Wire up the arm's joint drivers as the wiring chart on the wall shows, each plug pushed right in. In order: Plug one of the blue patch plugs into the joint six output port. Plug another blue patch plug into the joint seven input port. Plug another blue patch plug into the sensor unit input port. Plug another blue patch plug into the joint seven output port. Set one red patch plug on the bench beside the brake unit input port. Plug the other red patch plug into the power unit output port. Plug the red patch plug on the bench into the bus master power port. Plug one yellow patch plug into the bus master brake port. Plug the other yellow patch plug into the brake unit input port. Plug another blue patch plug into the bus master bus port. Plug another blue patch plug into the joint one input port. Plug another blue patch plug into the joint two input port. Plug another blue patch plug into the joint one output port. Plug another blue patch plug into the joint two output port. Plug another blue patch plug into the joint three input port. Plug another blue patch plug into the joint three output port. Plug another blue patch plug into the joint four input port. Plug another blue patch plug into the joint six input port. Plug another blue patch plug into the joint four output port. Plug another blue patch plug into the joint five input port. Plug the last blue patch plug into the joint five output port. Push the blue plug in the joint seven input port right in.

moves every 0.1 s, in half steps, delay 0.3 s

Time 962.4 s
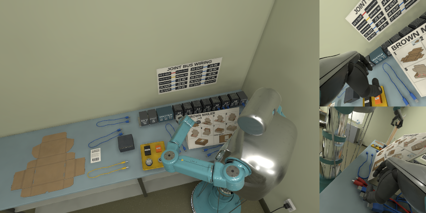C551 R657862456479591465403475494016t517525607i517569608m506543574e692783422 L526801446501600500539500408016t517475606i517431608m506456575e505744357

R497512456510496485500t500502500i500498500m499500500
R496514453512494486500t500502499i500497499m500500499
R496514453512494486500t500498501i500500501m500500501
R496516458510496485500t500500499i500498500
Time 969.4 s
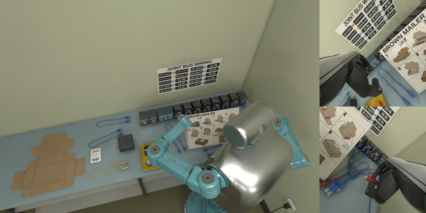C551 R678829461492600503480495598002t518534606i519558608m506545563e683776366 L529800447501600500514500401016t517475606i517431608m506456575e486744366

hold
hold
hold
hold
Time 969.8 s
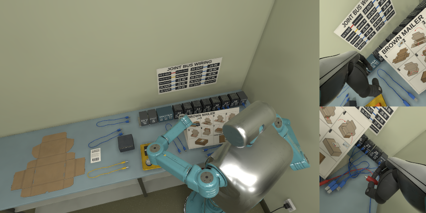C551 R679830461492600503480496598002t518534606i519558608m506545563e683776365 L530801448500600500514500401016t517475606i517431608m506456575e486744367

hold
hold
hold
hold
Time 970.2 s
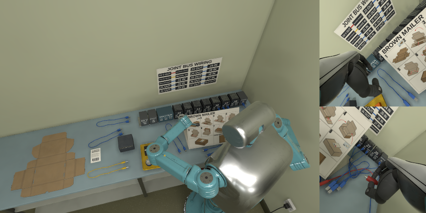C551 R679830461492600503480496598002t518534606i519558608m506545563e683776365 L530801448501600500514500401016t517475606i517431608m506456575e486744367

hold
hold
hold
hold
hold
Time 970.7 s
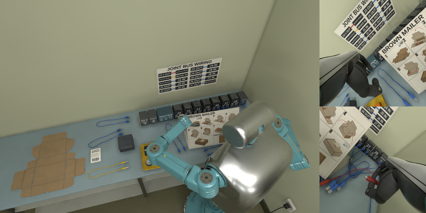C551 R679830460492600503480496598002t518534606i519558608m506545563e683776365 L529801448501600500514500401016t517475606i517431608m506456575e486744367

hold
R499490509502502501500
R493476520502506501500
R489458536503508502500
R486442551505512503500
R482426563507516505500
R479416571508518506500
